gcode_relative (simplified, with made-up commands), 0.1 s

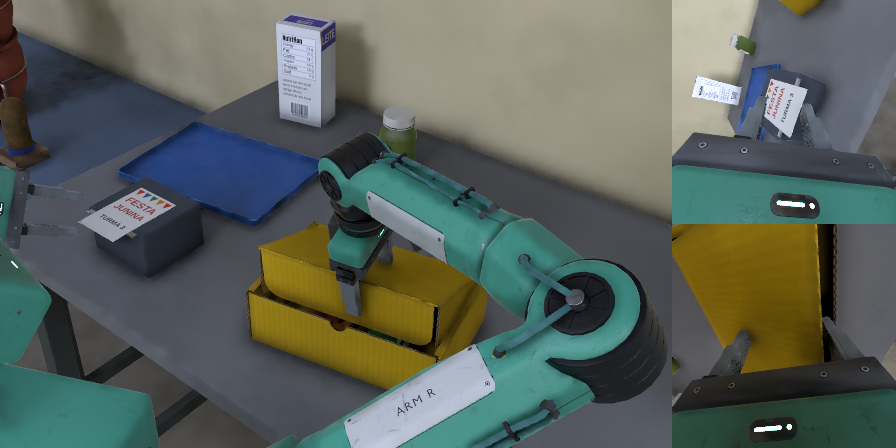R 511 -294 129, 23 -4 -97, -95 23 -23, 87. L 532 171 144, 63 -65 -42, -51 5 -86, 43. Base. Camera -353 -478 838, 79 21 -57, 26 -97 0

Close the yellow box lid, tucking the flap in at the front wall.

T1 G91 G1 X-0.2 Y0.5 Z-1.7 A0.0 B-0.8 C-0.3 S86.4
T2 G91 G1 X4.0 Y11.9 Z-6.7 A0.8 B-2.7 C-3.0 S42.5
